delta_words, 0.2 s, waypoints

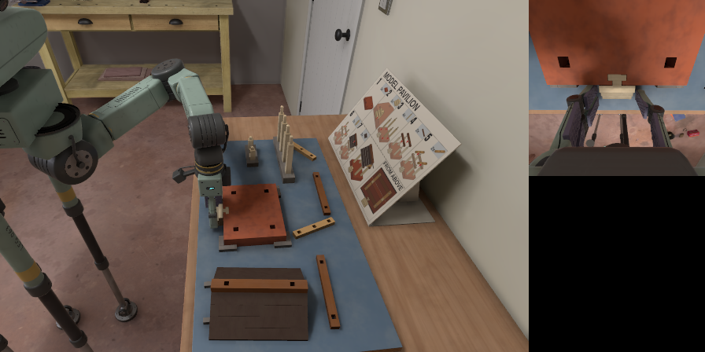R -109 625 589, 0 100 0, 11 0 -99, 61. Base. Camera 670, 2 65 76, 100 -3 0

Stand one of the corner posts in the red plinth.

R right 1 up 34 away 2 tipaway 0 B500500500
